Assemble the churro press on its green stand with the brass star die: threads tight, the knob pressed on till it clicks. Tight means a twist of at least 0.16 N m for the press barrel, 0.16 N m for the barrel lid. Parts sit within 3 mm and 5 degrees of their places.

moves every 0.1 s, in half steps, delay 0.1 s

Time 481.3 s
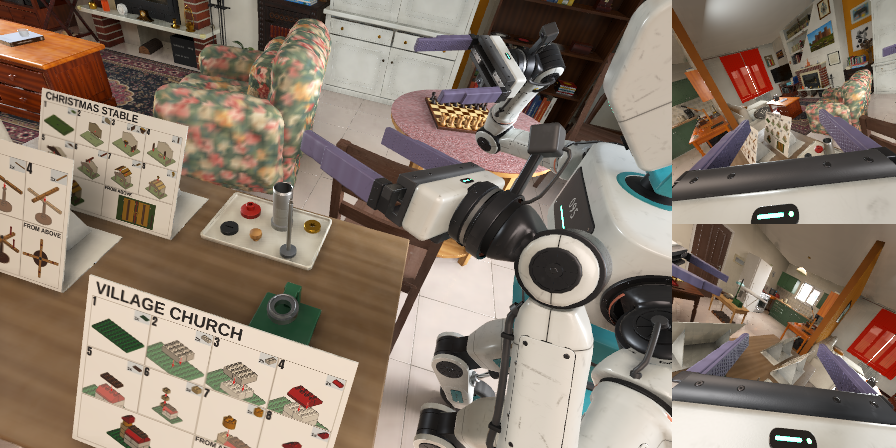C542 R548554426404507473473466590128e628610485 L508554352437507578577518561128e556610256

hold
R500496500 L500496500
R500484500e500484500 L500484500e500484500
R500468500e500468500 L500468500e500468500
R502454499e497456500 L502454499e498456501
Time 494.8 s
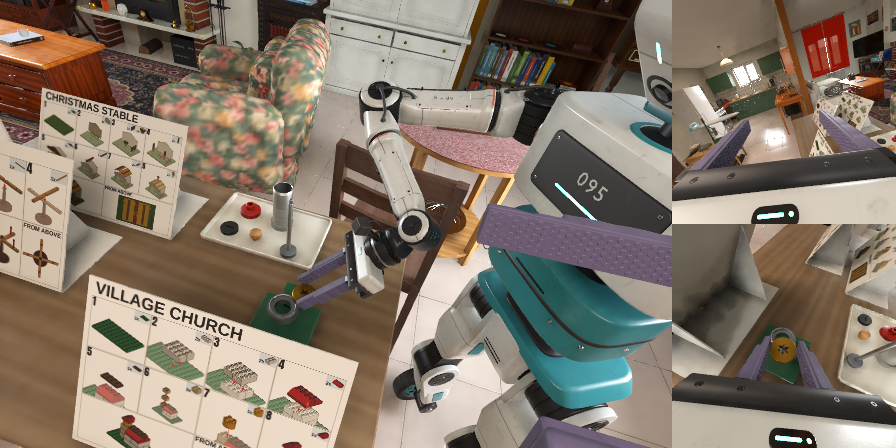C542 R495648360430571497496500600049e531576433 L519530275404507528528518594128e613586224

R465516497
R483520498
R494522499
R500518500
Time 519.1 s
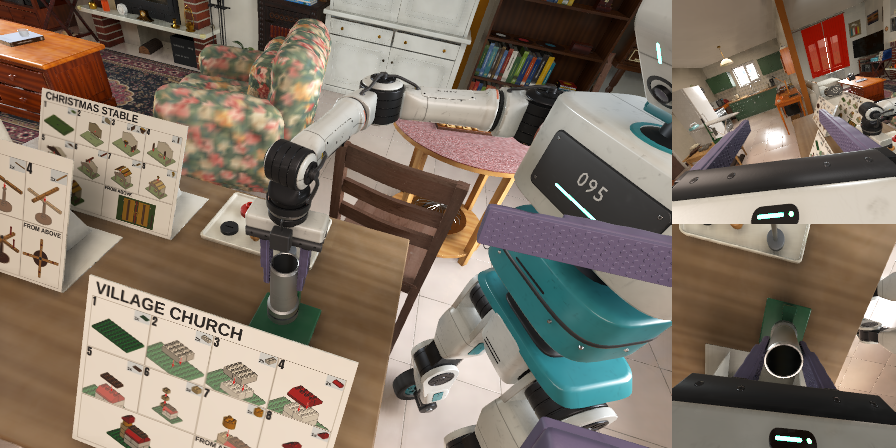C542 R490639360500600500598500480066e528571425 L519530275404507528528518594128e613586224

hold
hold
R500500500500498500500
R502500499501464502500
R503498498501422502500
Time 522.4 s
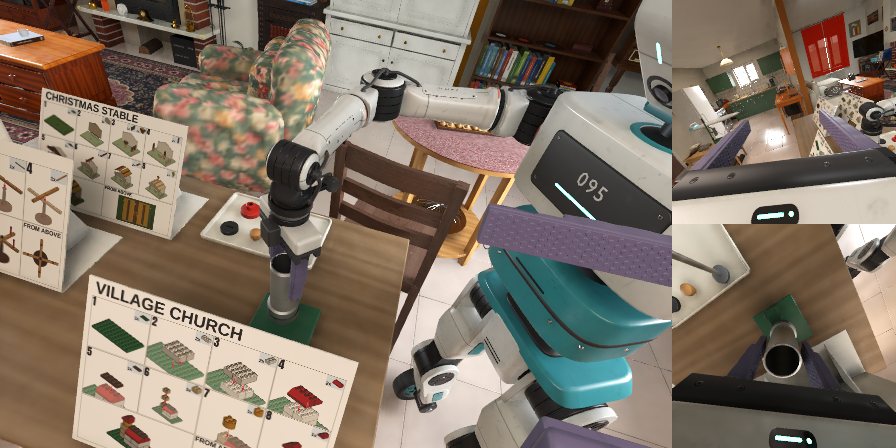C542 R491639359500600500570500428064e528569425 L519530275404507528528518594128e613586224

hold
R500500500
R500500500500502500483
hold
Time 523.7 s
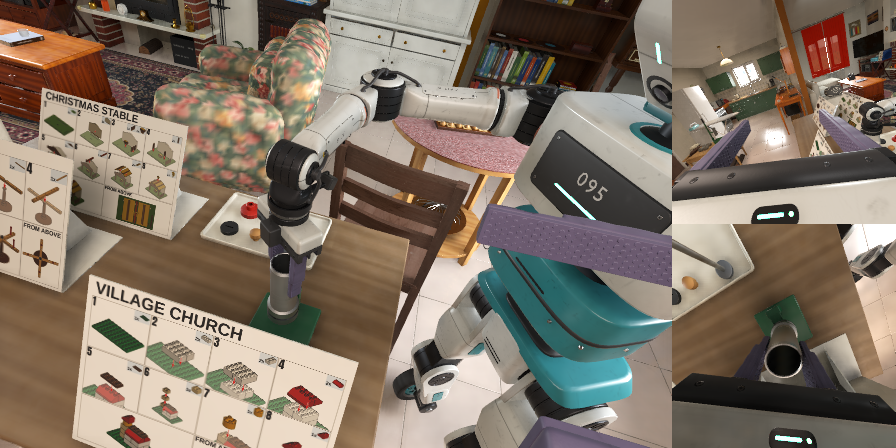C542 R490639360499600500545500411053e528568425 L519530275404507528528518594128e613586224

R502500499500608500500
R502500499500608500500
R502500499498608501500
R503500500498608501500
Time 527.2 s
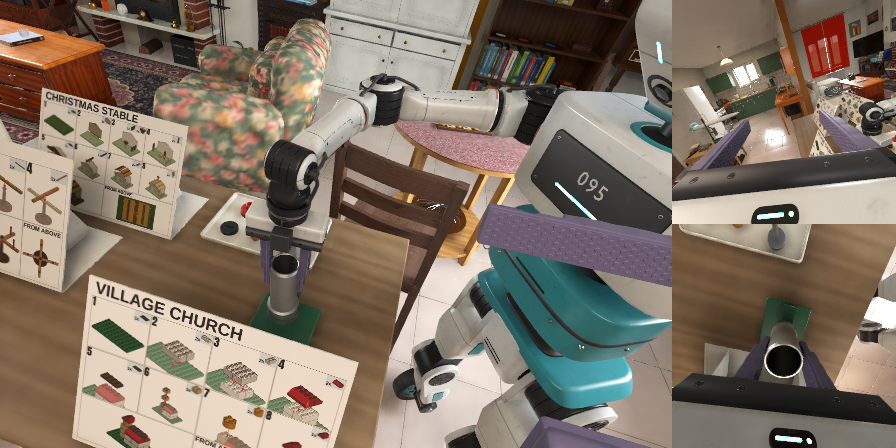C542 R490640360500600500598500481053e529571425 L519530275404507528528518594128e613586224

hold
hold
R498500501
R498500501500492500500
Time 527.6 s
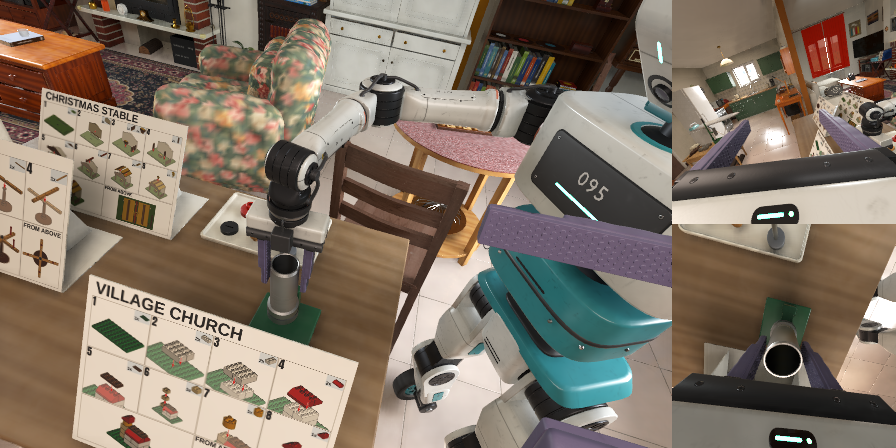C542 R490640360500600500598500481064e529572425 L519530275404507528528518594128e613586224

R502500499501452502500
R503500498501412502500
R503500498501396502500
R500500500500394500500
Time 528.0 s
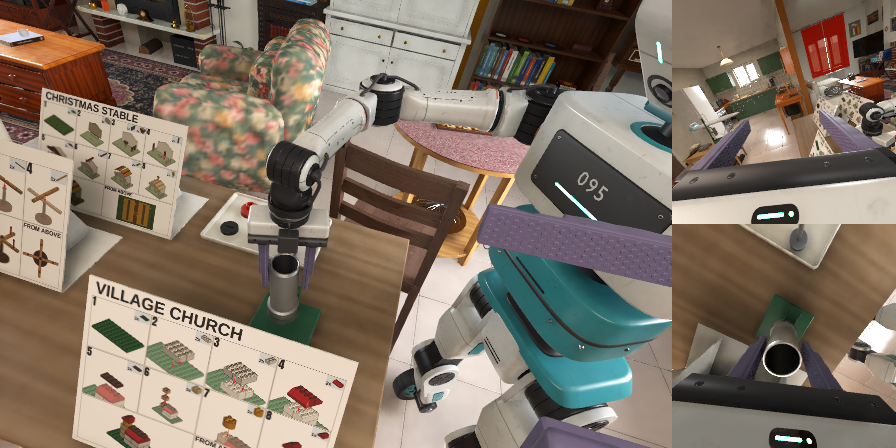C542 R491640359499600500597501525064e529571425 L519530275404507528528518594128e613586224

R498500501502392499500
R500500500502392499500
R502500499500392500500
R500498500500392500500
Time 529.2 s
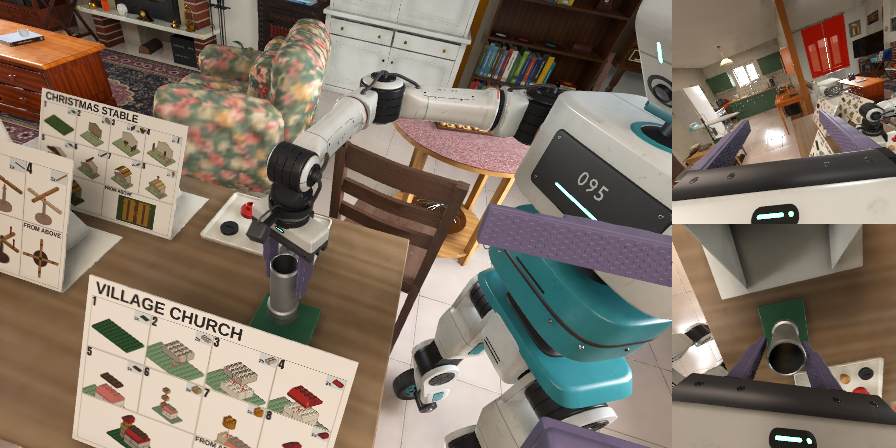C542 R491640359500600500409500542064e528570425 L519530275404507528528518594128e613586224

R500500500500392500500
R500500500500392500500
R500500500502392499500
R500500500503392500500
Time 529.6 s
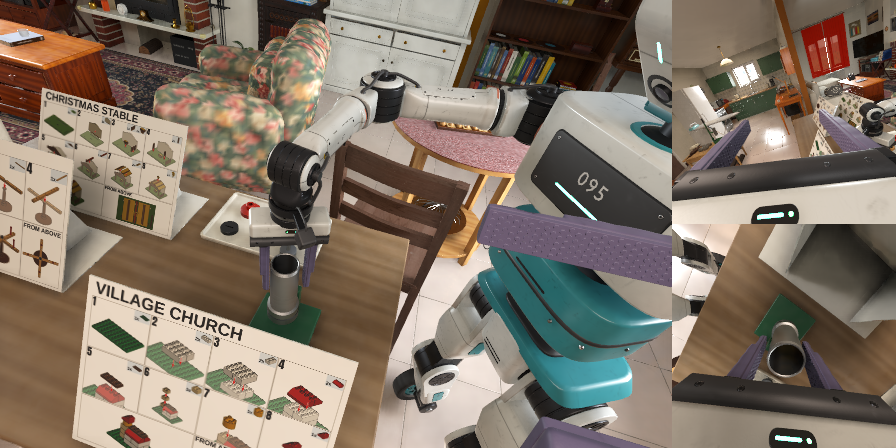C542 R491640359500600500407500462064e528569425 L519530275404507528528518594128e613586224

R500500500501392502500
R500500500500392500500
R500500500502392499500
R500500500502392499500
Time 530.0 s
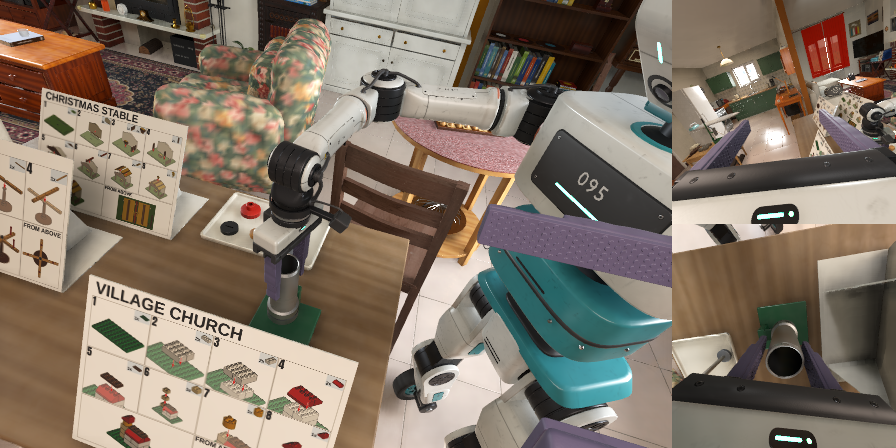C542 R491640359499600500464500407064e528569425 L519530275404507528528518594128e613586224

R500500500500392500500
R498500501500392500500
R500500500500392500500
R500500500503400500500
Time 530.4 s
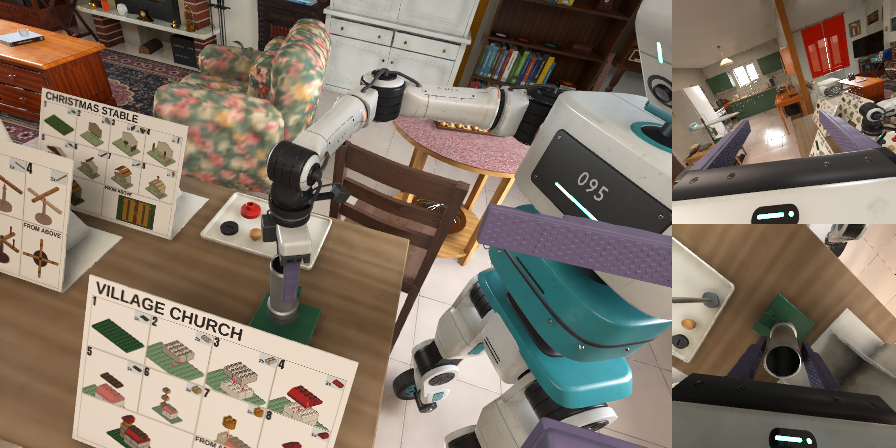C542 R491640360500600500544500410064e528569425 L519530275404507528528518594128e613586224

R500500500501438502500
R500500500500478500500
hold
hold
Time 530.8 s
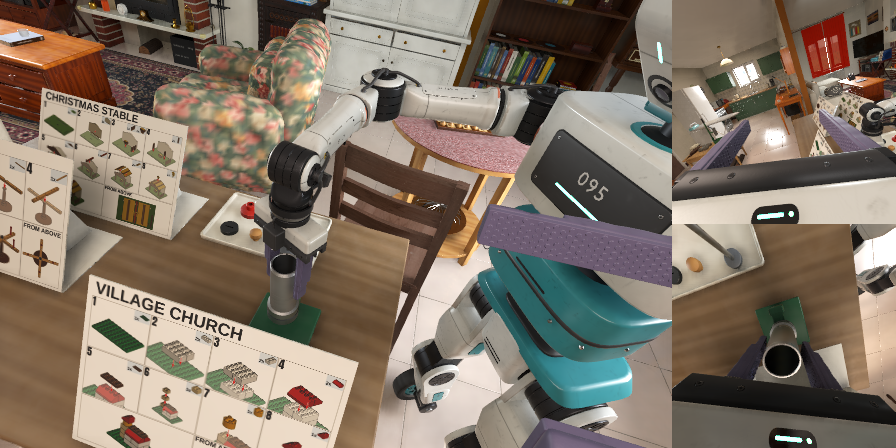C542 R491640360500600500574500433064e528569425 L519530275404507528528518594128e613586224

R500500500500502500483
hold
R500500500500500500500
hold
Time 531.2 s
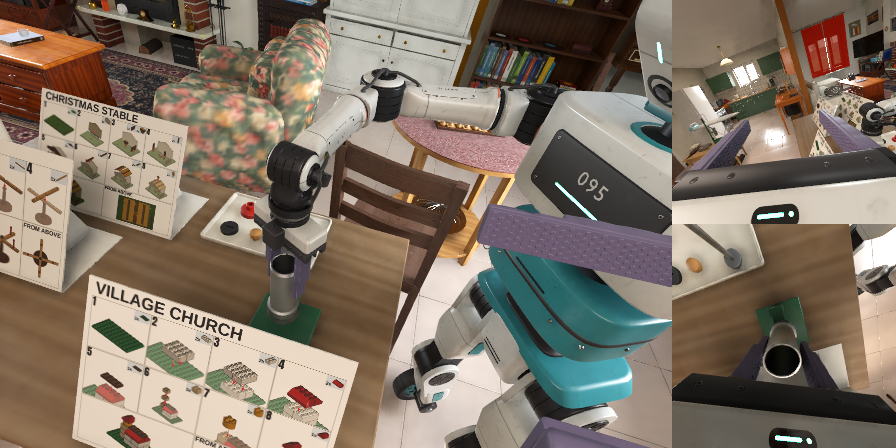C542 R490640360500600500574500433054e528569425 L518530275404507528528518594128e613586224

hold
hold
R503500498500506500492
R503500498500542500500
R503500498500582500500
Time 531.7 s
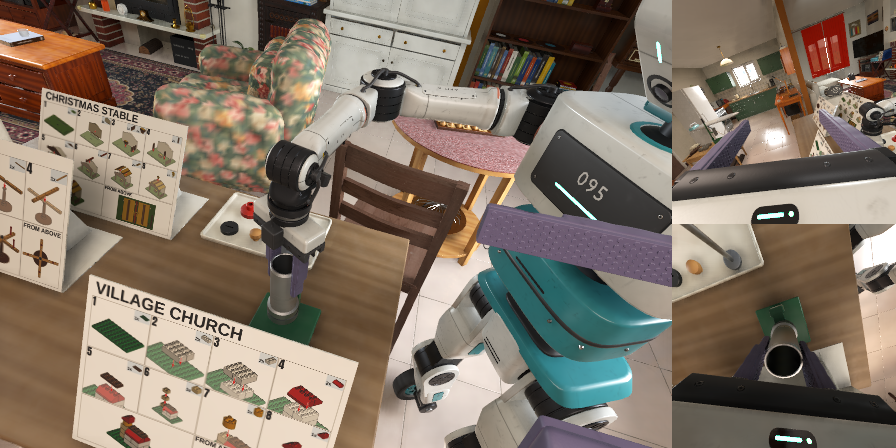C542 R491640360500600500558500418054e528569425 L519530275404507528528518594128e613586224

R503500498500600500500
R503500498500602500500e500492500
R502500499500602500500
R502500499498602501500
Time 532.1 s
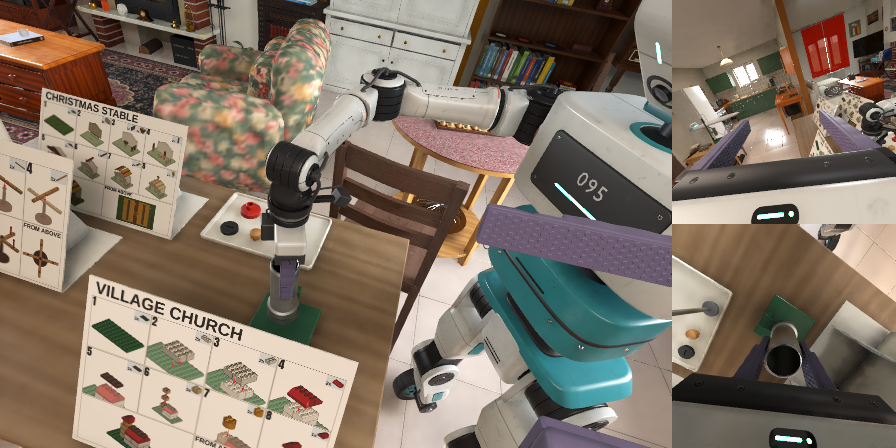C542 R491640359500600500494500400054e528568424 L519530275404507528528518594128e613586224

R502500499498602501500
R502500499498602501500
R501500502498602501500
R501500502498602501500
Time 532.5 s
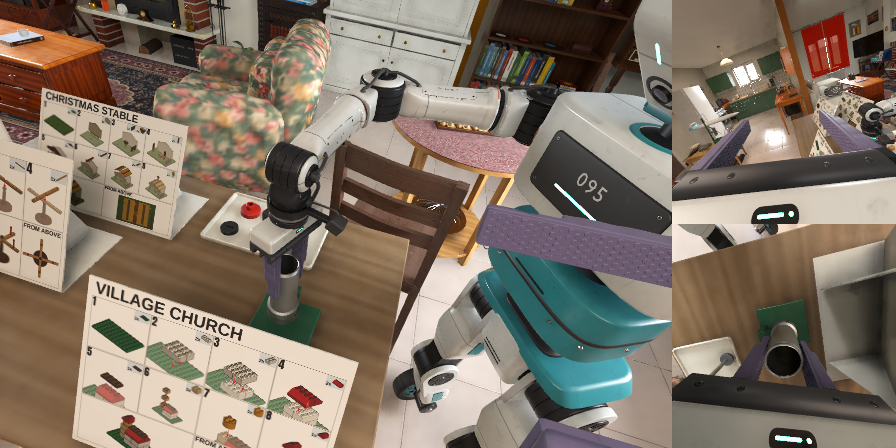C542 R490640359500600500426500432054e528569424 L518530275404507528528518594128e613586224

R501500502498604501500
R502500503498604501500
R504500502498602501500
R504500502500602503500
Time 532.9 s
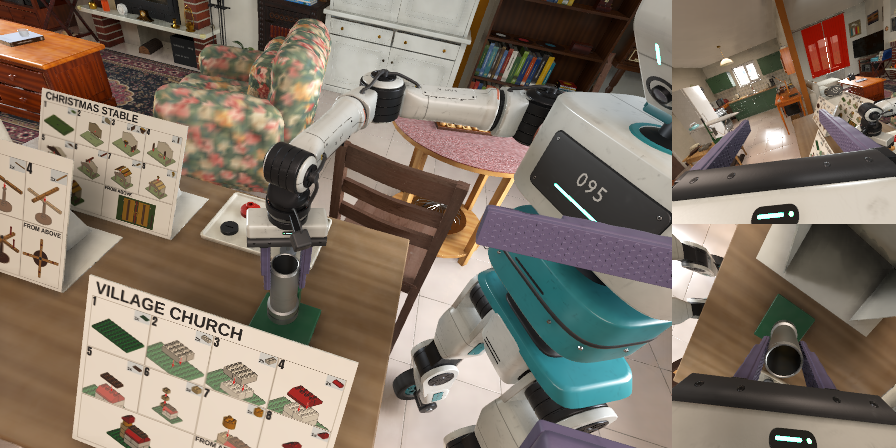C542 R490640359500600500400500504054e528569424 L518530275404507528528518594128e613586224

R505500504500602503500
R505500504498602501500
R505500504498602501500
R505500504498602501500
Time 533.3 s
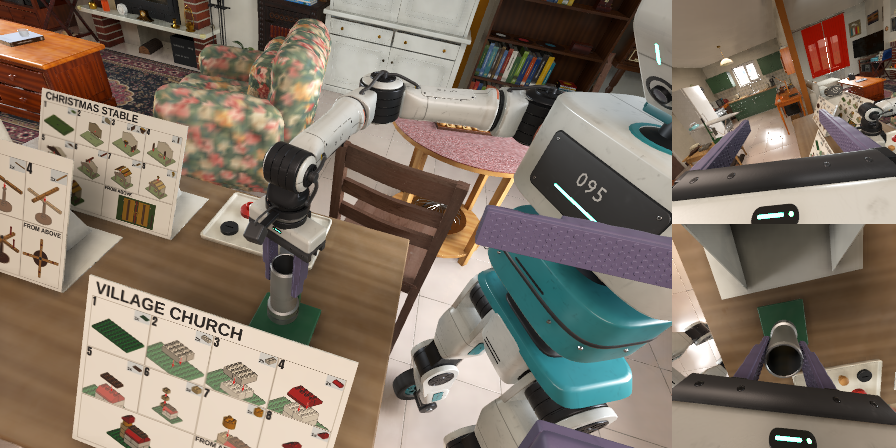C542 R490640359500600500431500573054e528570424 L518530275404507528528518594128e613586224

R507500502500602503500
R507500502500602500500
R507502502498602501500
R507502502500594500500
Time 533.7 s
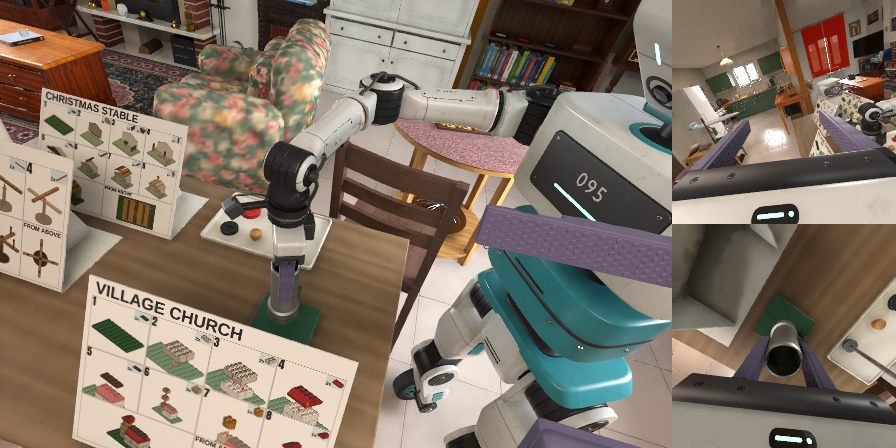C542 R490640359500600500511500599054e528570424 L518530275404507528528518594128e613586224

R506502501500558500500
R507500499501520502500
R507500499
hold
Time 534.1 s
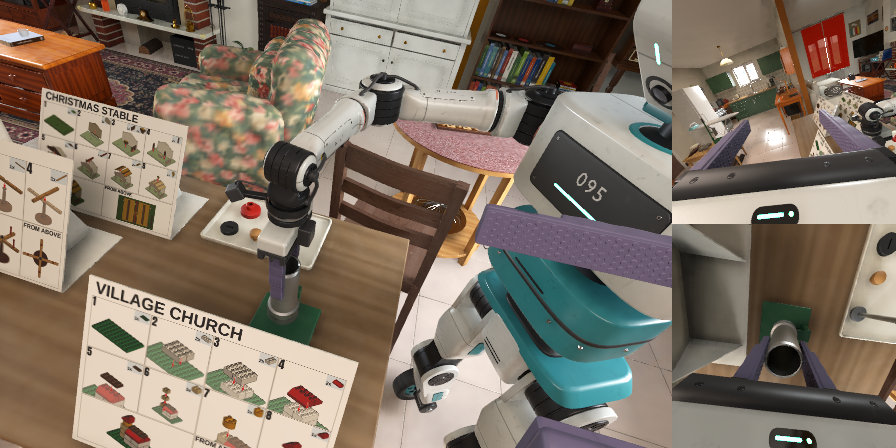C542 R490640359500600500528500596054e528571424 L518530275404507528528518594128e613586224

R506502501500504500500
R507502499500528500500
R507500499501554502500
R507500499501562502500
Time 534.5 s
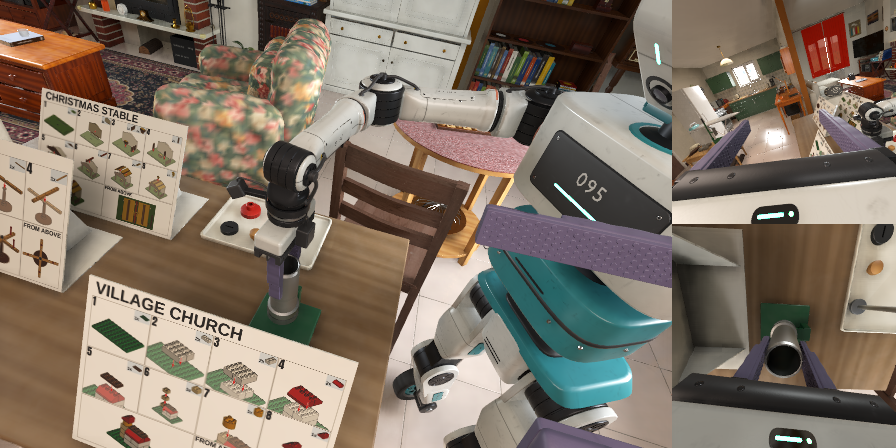C542 R490640360500600500548500588054e528571424 L518530275404507528528518594128e613586224

R506502498500556500500
R506502498500546500500
R506500498501536502500
R506500498501524502500
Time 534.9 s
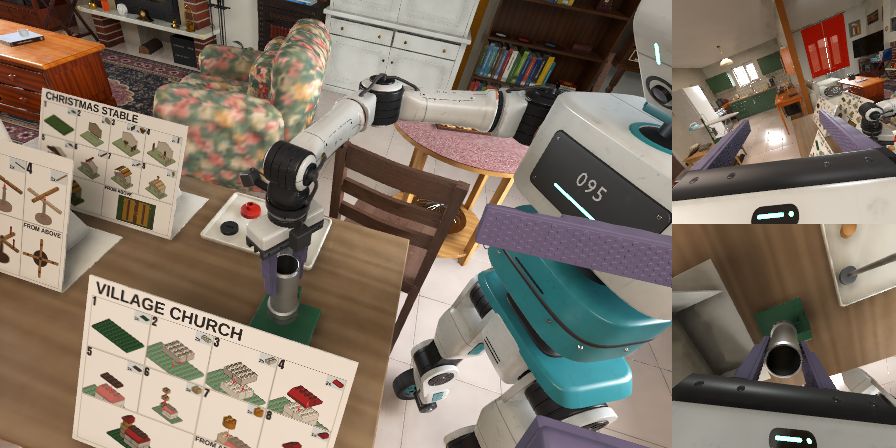C542 R490640360500600500575500566054e529571424 L518530275404507528528518594128e613586224

R506500498501514502500
hold
R508500497500504500500
hold
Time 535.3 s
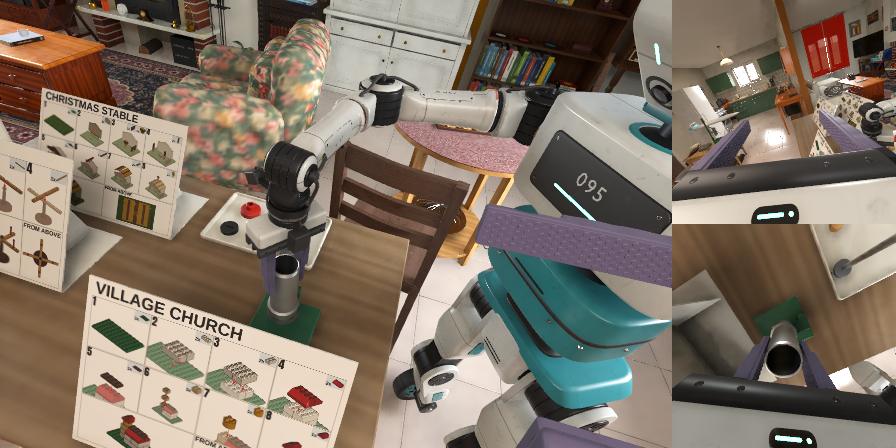C542 R490640360500600501579500561054e528571424 L518530275404507528528518594128e613586224

hold
R500500500500500500500
hold
hold
hold
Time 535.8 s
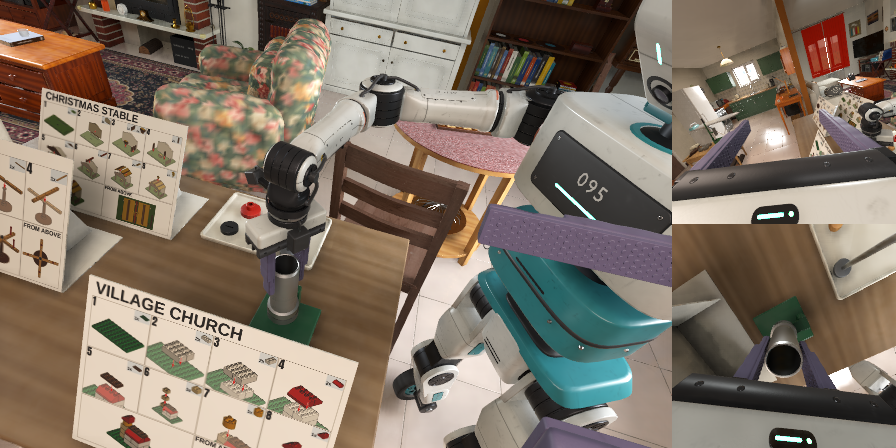C542 R490640360500600501579500561054e529571424 L519530275404507528528518594128e613586224

R500500500
hold
hold
hold
R500500500500500500524
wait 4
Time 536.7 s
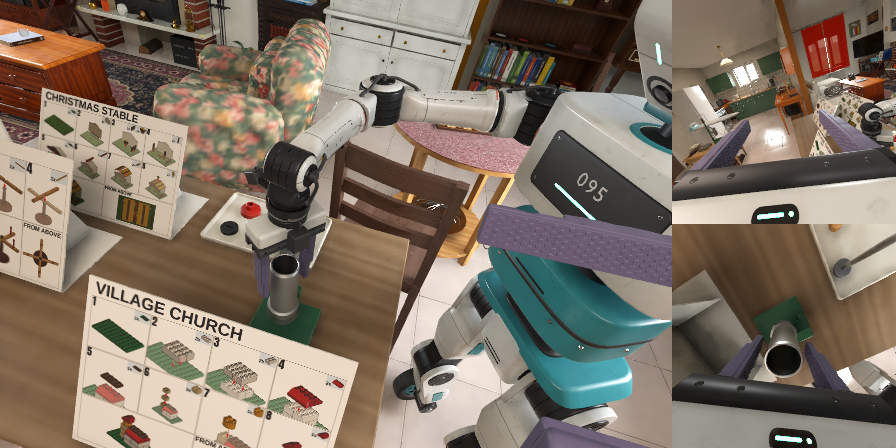C542 R490640360500600501579500561078e528571424 L519530275404507528528518594128e613586224

hold
R500494500500498500500
R504470499500486500500
R506446498500472500500
R503430498500466500500
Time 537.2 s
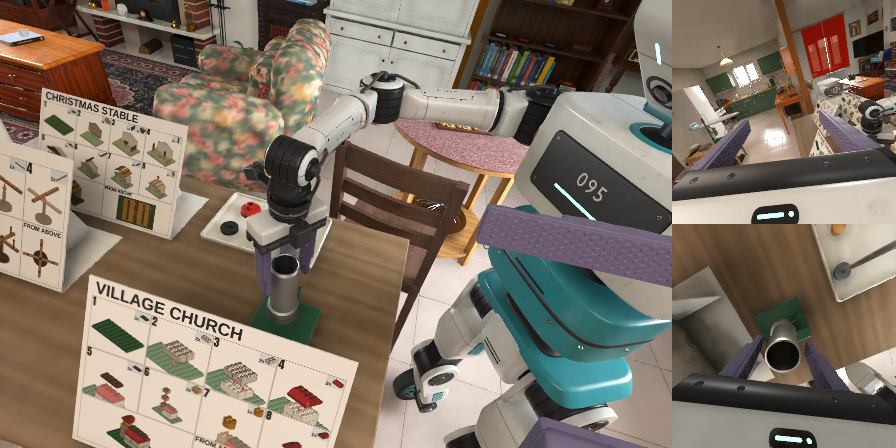C542 R490634360499600500572500570078e528568424 L519530275404507528528518594128e613586224

R503426500500464500500
R500426500500464500500
R499430506504468505500
R496434521509480515500
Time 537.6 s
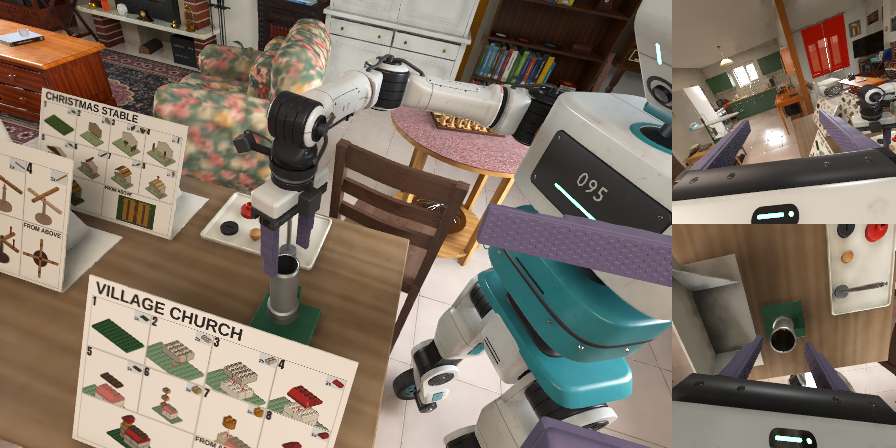C542 R491618360498600501551500586078e528561424 L519530275404507528528518594128e613586224

R495440542512492526500
R497462574514498527500
R499482600514498525500
R501494608513498523500
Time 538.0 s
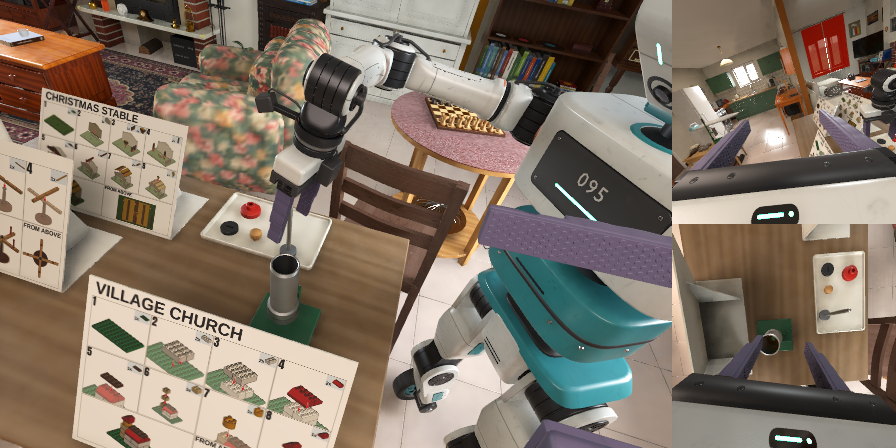C542 R490609375478597510547501588078e532555437 L519530275404507528528518594128e613586224

R501498608513498523500
R501498608514498525500
R502500610514498525500
R501506608514498525500
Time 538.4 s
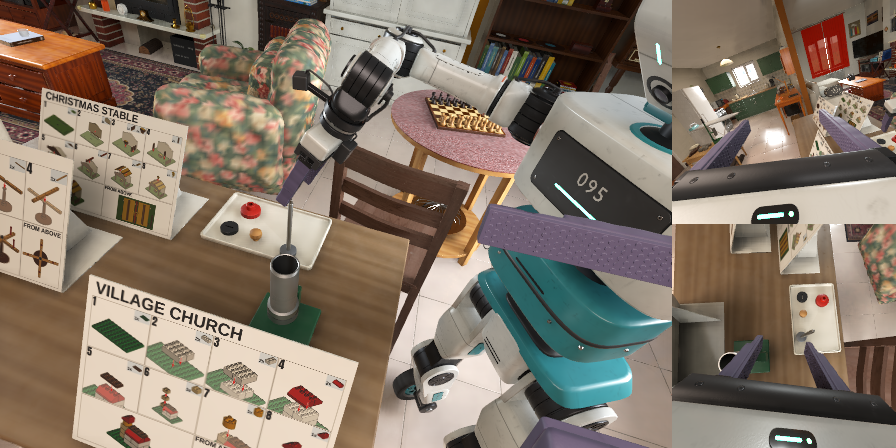C542 R491609399460590519545502589078e541556457 L519530275404507528529518594128e613586224

R499518600515498526500
R498542575517498528500
R497560548514498527500e527526532
R497564522512498521500
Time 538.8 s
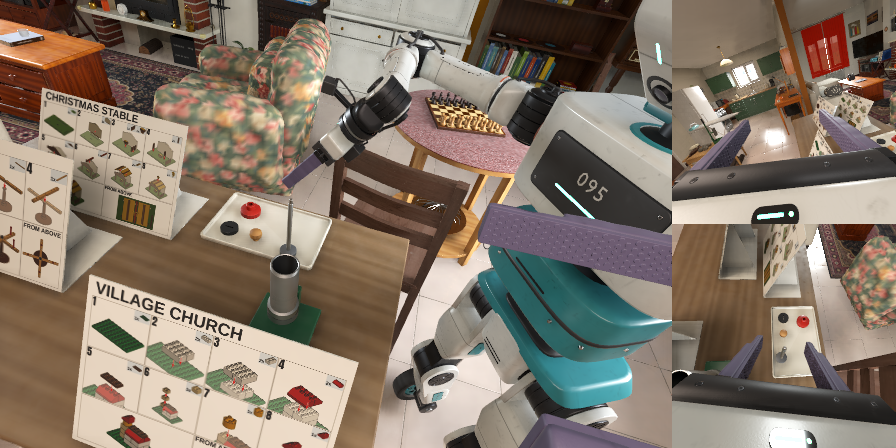C542 R490619416440575527543501590078e551562470 L519530275404507528528518594128e613586224

R496558508511498517500
R497548500507498512500
R499536498505498509500
R500518500
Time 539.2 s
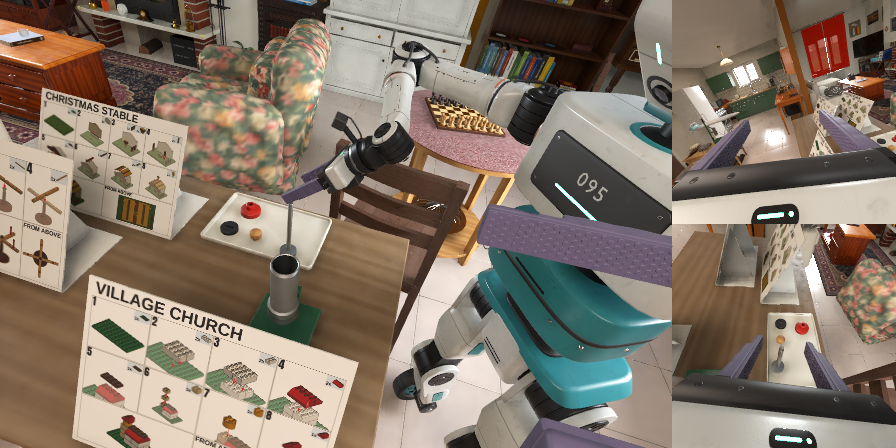C542 R490628417434569530542500591078e549567469 L519530275404507528528518594128e613586224

hold
R500500500
hold
R498506501
R492528503
R485550504
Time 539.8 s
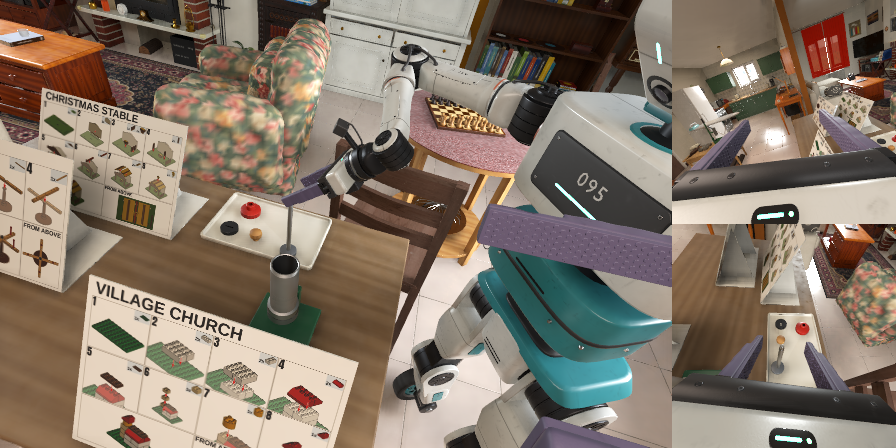C542 R489629417434569530542500591078e549568468 L519530275404507528528518594128e613586224

R484554505
R487550505
R490540503
R492528503500498500500e498504497
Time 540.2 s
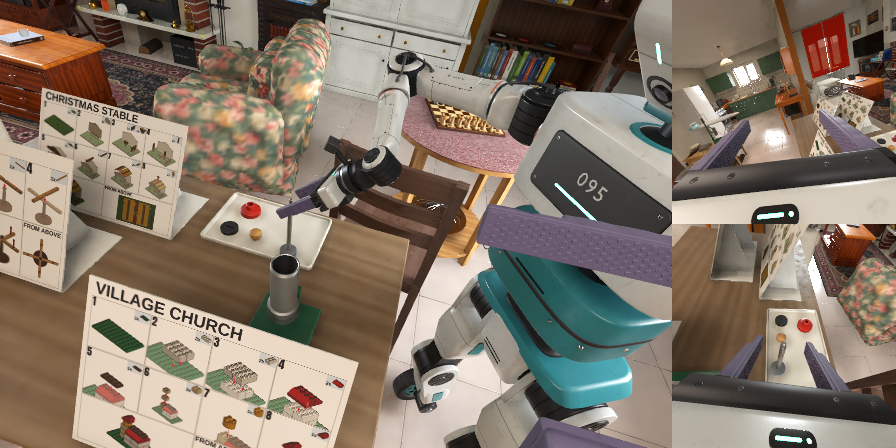C542 R486641418434569530542500591078e548573467 L519530275404507528528518594128e613586224

R496518501
R496512501
R497508500
hold
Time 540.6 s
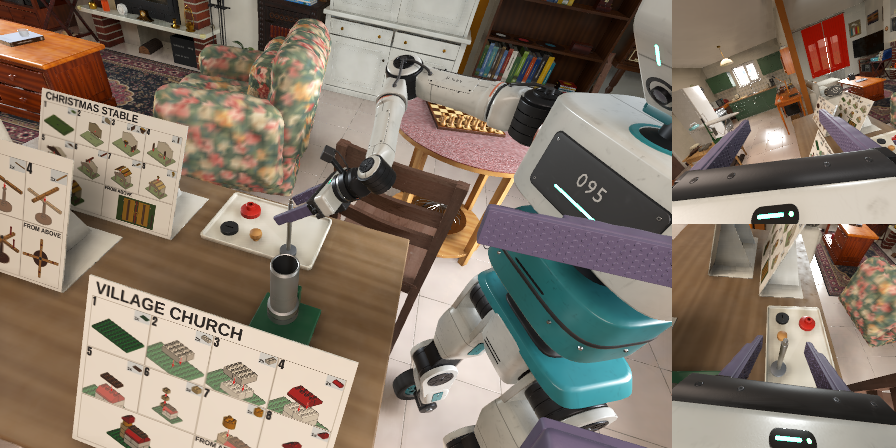C542 R485644418434569530541500591078e548573467 L519530275404507528528518594128e613586224

hold
R500500500500500500460
R500500500500500500460
R500500500500500500460
hold
R500500500500500500460
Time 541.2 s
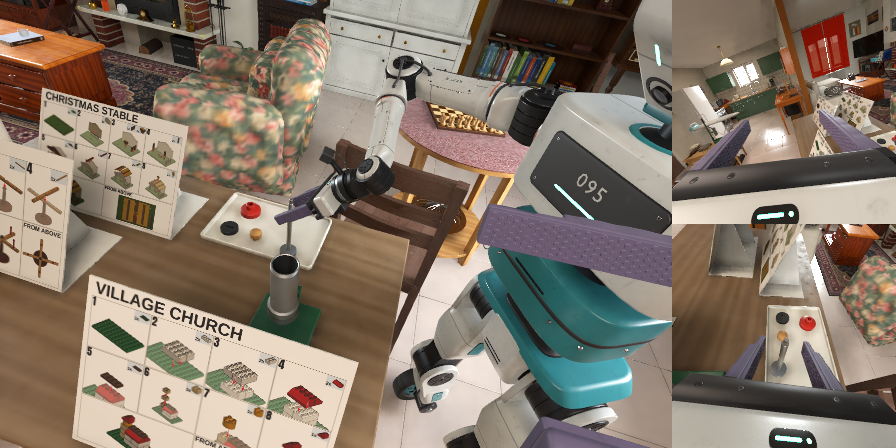C542 R485645418434569530541500591045e548573467 L519530275404507528528518594128e613586224

R500500500500500500463
hold
hold
hold
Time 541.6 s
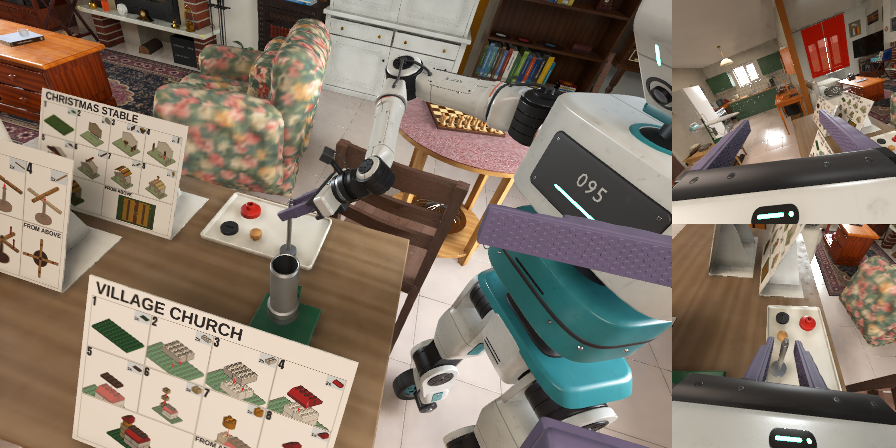C542 R485645418434569530541500591025e548573467 L519530275404507528528518594128e613586224

hold
hold
hold
hold
R500480500
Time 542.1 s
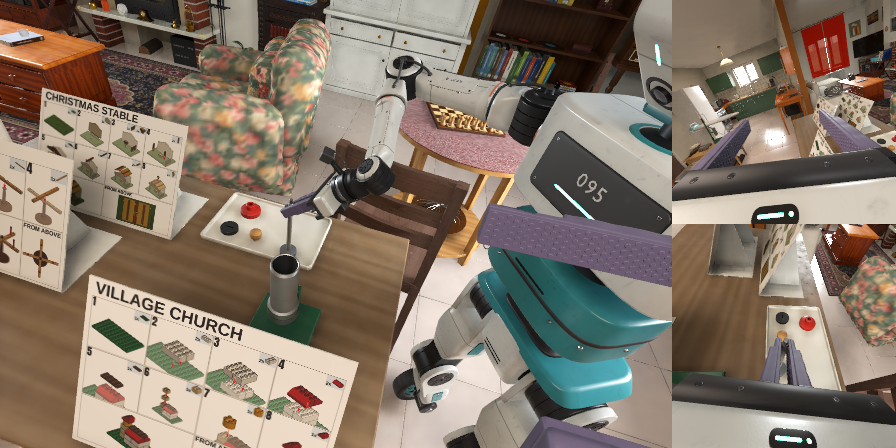C542 R485645418434569530541500591010e548573467 L519530275404507528528518594128e613586224

R500452500
R501428492500496500500
R502416480500488500500
R505410468500480500500e512464516
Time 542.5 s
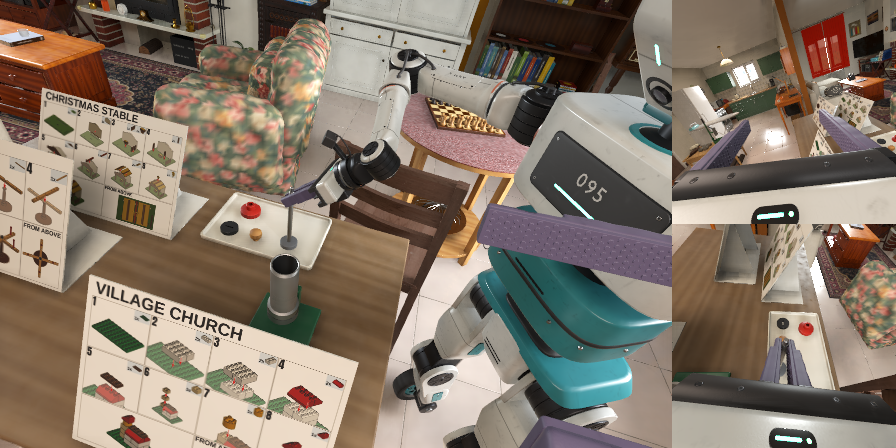C542 R485631416433569527537500593010e550568469 L519530275404507528528518594128e613586224

R506410459500474500500e511460511 Le504498499
R507412451501470502500e510464510
R508414445501468502500e509470508
R507414444500466500500e509468505
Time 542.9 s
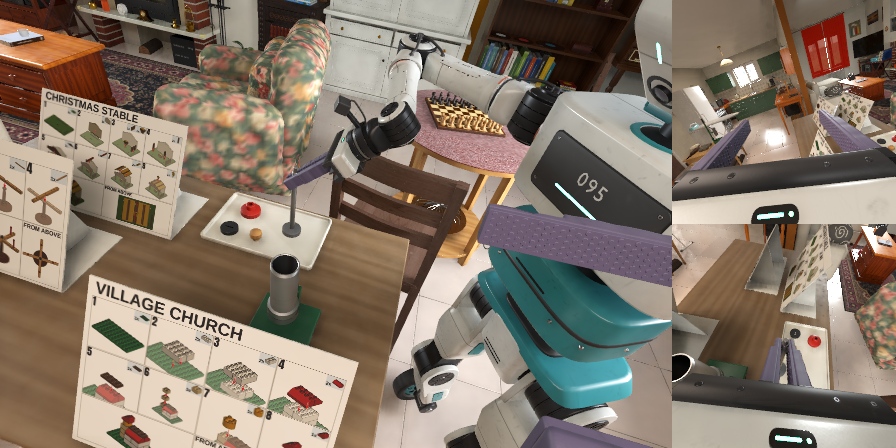C542 R487609404428569509512499599010e552560471 L519530275404507528528518594128e613586224

R508416445500466500500
R509418447498468501500
R507424451498470501500
R506434459500474500500
